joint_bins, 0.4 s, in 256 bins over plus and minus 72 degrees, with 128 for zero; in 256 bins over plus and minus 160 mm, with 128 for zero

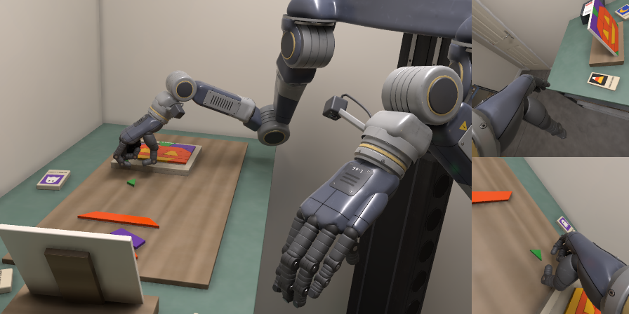R joints -75 -35 102 107 34 -74 5, 400 -447 47, -1 1 -100, 94 -33 -1, 14, tips 17 27 106, 17 68 108, 6 44 74, -10 40 65, -21 39 59. L joints 52 55 -49 105 40 -97 20, 517 277 198, 0 0 -100, -100 0 0, 96, tips 15 12 123, 21 -106 124, 4 -106 125, -13 -107 122, -28 -104 102. Torso joints 622. Base. Camera 911 596 517, -58 -73 -35, -80 60 7

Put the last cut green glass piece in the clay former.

122 135 126 129 107 127 149 37 128 128 128 128 128 128 128 128 128 128 128 128 128 128 128 128 128 128 128 128 128 128 255 128 128 128 128 128 128 128 128 128 128 128 128 128 128 128 128 128 128 128
